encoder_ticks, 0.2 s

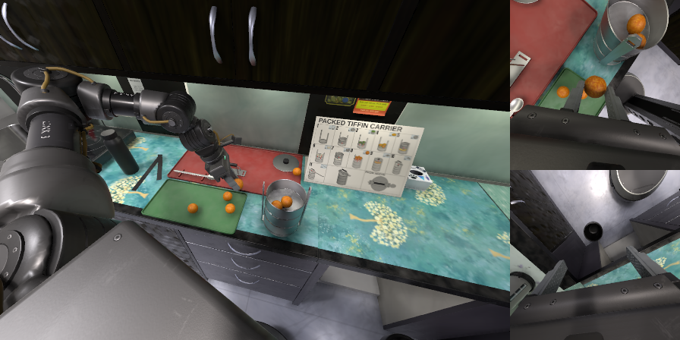R joints -4 132 -6 119 -58 31 128, 355 -522 328, 0 0 -100, 0 100 0, 110. L joints 116 69 -124 127 -51 2 -80, 442 333 186, 22 -37 -90, -74 -67 9, 39. Torso joints 797. Base. Head 33 44. Camera 119 46 657, 61 39 -70, 54 -84 0
1998,3554,1983,3405,1393,2400,3504,110,3368,2830,632,3495,1465,2075,1135,39,797,0,0,2048,2420,2549

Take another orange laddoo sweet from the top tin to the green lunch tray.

1996,3554,1983,3404,1393,2399,3503,110,3247,2961,646,3475,1556,2118,899,33,798,0,0,2048,2420,2549
